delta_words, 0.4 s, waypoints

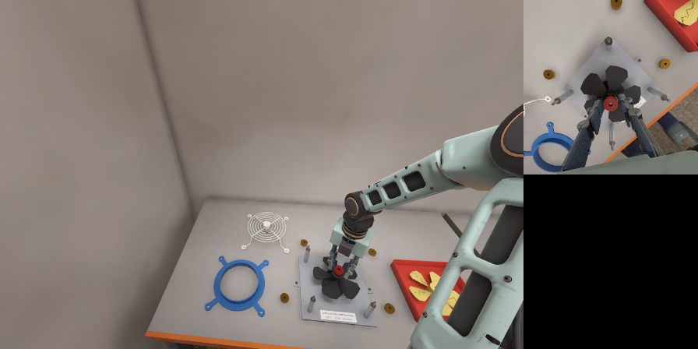R 252 651 389, 0 100 0, 80 0 -60, 37. Base. Camera 1574, 0 59 81, 100 0 0

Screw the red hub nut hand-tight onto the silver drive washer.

R left 1 ccw 30 close 17 B500500500
